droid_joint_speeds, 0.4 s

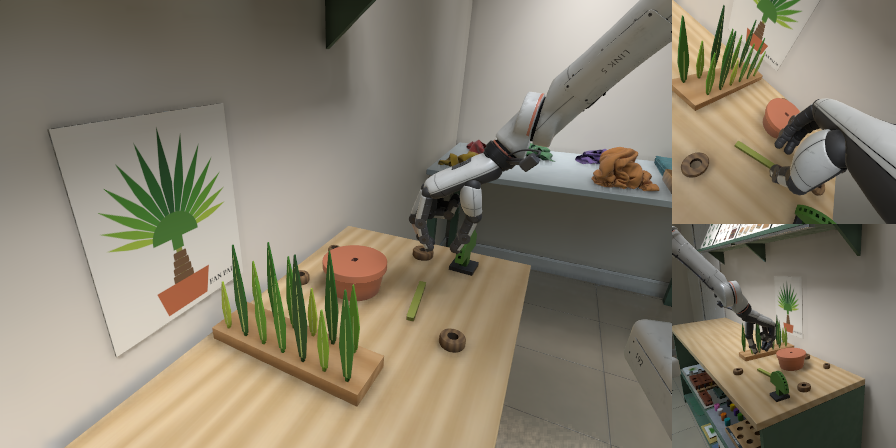R joints 48 8 127 53 35 -104, 470 -284 949, 2 3 -100, 100 -7 2, 30, tips 21 41 176, 33 92 178, 9 93 178, -14 57 94, -30 55 84. Torso joints 539. Base. Camera 490 480 1315, 24 -88 -40, -96 -26 -1

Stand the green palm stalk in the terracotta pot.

[-0.02, 0.25, -0.07, 0.34, -0.15, -0.25, 0.78, 0.000, 0.000, 0.000, 0.000, 0.000, 0.000, 0.000, 0.000, 0.000, 0.000, 0.000, 0.000, 0.000, 0.000, 0.000, 0.000, 0.000, 0.000, 0.000]
